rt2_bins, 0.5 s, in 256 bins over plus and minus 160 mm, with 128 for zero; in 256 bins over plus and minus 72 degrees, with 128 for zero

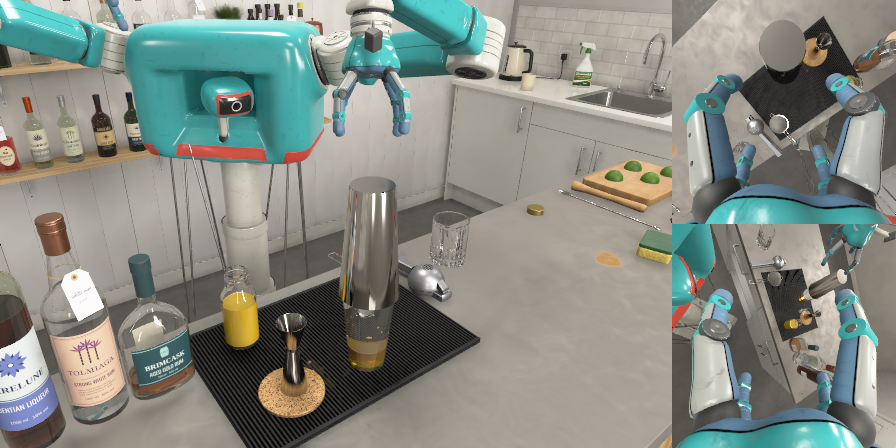R 325 -19 538, 10 64 -76, 98 -19 -3, 126, tips 0 -73 123, 72 0 123, 0 72 123, -72 0 123. L 462 383 370, 32 5 -95, 76 -61 22, 112, tips 0 63 123, 62 0 123, 0 -62 123, -63 0 123. Camera 1187 454 577, -88 -15 -45, -17 99 0

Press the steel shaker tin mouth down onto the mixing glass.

0 128 128 128 128 128 128 0 128 128 128 128 128 128 128 128 128 128 128 128 126 127 129 128 128 128 29 128 128 128 128 128 128 128 128 128 128 128 128
